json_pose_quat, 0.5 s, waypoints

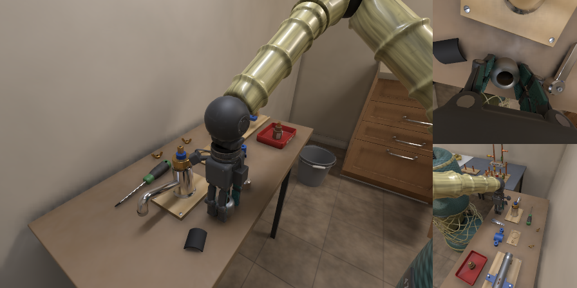R 545 -13 805, 0 0 -100, 1 -100 0, 50. Camera 351 297 1199, 49 -70 -52, -82 -58 0
{"arm": {"position": [0.545, -0.013, 0.805], "rotation": [0.001, 1.000, 0.006, 0.002], "gripper": 0.050}}

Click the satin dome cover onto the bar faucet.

{"arm": {"position": [0.555, -0.012, 0.902], "rotation": [0.004, 0.990, 0.141, 0.003], "gripper": 0.040}}
